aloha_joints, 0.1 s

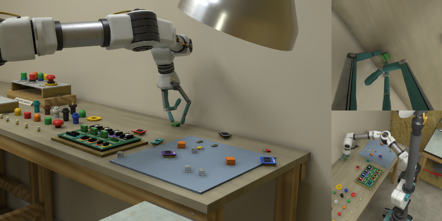R joints 102 31 -110 60 -84 65 87, 768 -186 14, 26 1 -97, -51 85 -13, 52, tips 0 -27 200, -38 -22 123, -23 13 200. Torso joints 282. Base. Camera -448 -1244 418, 72 66 -22, 67 -74 2
[1.777, 0.534, -1.924, 1.041, -1.459, 1.133, 1.522, 0.30, 0.000, -0.027, 0.200, -0.038, -0.022, 0.123, -0.023, 0.013, 0.200, 0.282, 0.000, 0.000, 0.000]

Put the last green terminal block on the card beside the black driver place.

[1.764, 0.531, -1.925, 1.035, -1.464, 1.120, 1.519, 0.30, 0.000, -0.027, 0.200, -0.038, -0.022, 0.123, -0.022, 0.013, 0.200, 0.282, 0.000, 0.000, 0.000]
